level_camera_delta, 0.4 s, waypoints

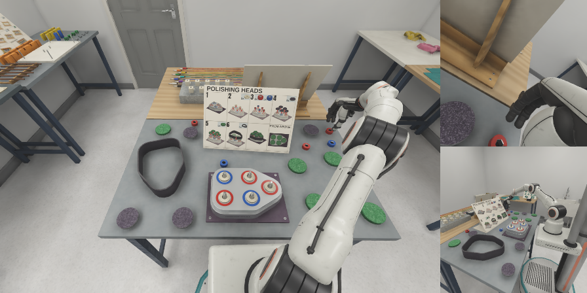R 592 658 746, 0 100 0, 12 0 99, 45, tips 21 34 177, 34 99 178, 9 99 178, -14 57 94, -31 56 85. Base. Camera 713, 0 75 66, 100 0 0

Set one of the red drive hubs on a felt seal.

R499525487500501500501t500500500i500499500m500500500r500500500l501500500 B500500500
